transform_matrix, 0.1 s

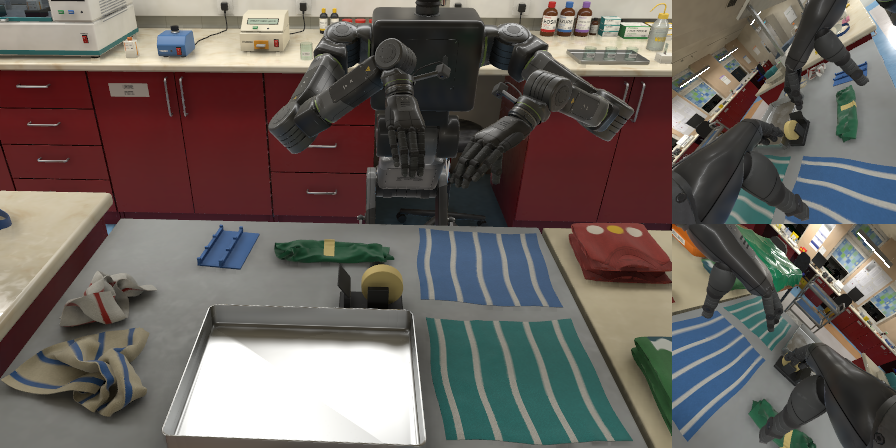R 488 -58 1021, 8 1 -100, 98 18 8, 96, tips 15 -12 123, 21 106 124, 4 107 125, -12 107 121, -28 104 103. L 545 74 1011, 15 -21 -97, -55 79 -26, 96, tips 15 13 123, 21 -105 124, 4 -106 125, -13 -107 122, -28 -104 102. Base. Camera 1604 -157 1520, -86 -5 -51, -5 100 0
right matrix: -0.184 0.980 0.080 0.488 0.983 0.184 0.009 -0.058 -0.006 0.080 -0.997 1.021; gripper: 0.096; thumb: 0.015 -0.012 0.123; index: 0.021 0.106 0.124; middle: 0.004 0.107 0.125; ring: -0.012 0.107 0.121; little: -0.028 0.104 0.103
left matrix: -0.820 -0.552 0.150 0.545 -0.572 0.793 -0.208 0.074 -0.004 -0.257 -0.966 1.011; gripper: 0.096; thumb: 0.015 0.013 0.123; index: 0.021 -0.105 0.124; middle: 0.004 -0.106 0.125; ring: -0.013 -0.107 0.122; little: -0.028 -0.104 0.102
base: 0.000 0.000 0.000

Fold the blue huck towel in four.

right matrix: -0.184 0.980 0.080 0.488 0.983 0.184 0.010 -0.058 -0.005 0.081 -0.997 1.022; index: 0.021 0.105 0.125; middle: 0.004 0.106 0.125; little: -0.028 0.104 0.102
left matrix: -0.820 -0.552 0.151 0.544 -0.572 0.793 -0.208 0.074 -0.005 -0.256 -0.967 1.011; index: 0.021 -0.106 0.125; ring: -0.013 -0.107 0.121
base: 0.000 0.048 0.000
